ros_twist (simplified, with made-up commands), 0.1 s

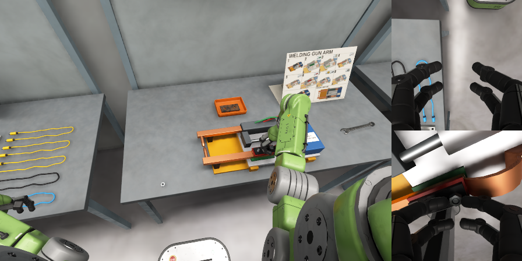R 448 -402 107, -17 6 -98, -34 -94 0, 16, tips 18 -18 130, 18 14 131, -18 12 130, -18 -12 130. L 303 532 165, 0 0 -100, -100 -1 0, 45, tips 19 31 146, 18 -31 146, -18 -31 147, -18 31 146. Base. Head -9 54. Camera 105 -11 825, 57 -9 -81, -15 -99 0

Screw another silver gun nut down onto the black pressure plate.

right_twist: {linear: {x: -0.002, y: -0.003, z: -0.004}, angular: {x: 0.00, y: 0.01, z: -0.14}}
right_gripper: {position: 0.000}
right_thumb: {thumb_x: 0.000, thumb_y: 0.019, thumb_z: -0.002}
right_index: {index_x: 0.000, index_y: -0.035, index_z: -0.012}
right_middle: {middle_x: 0.000, middle_y: -0.028, middle_z: -0.012}
right_ring: {ring_x: 0.000, ring_y: 0.019, ring_z: -0.012}
left_twist: {linear: {x: 0.000, y: 0.000, z: 0.000}, angular: {x: 0.00, y: 0.00, z: 0.00}}
left_gripper: {position: 0.046}
left_thumb: {thumb_x: 0.000, thumb_y: 0.000, thumb_z: 0.000}
left_index: {index_x: 0.000, index_y: 0.000, index_z: 0.000}
left_middle: {middle_x: 0.000, middle_y: 0.000, middle_z: 0.000}
left_ring: {ring_x: 0.000, ring_y: 0.000, ring_z: 0.000}
cmd_vel: {linear: {x: 0.000, y: 0.000}, angular: {z: 0.00}}
head: {pan: 0.00, tilt: 0.00}
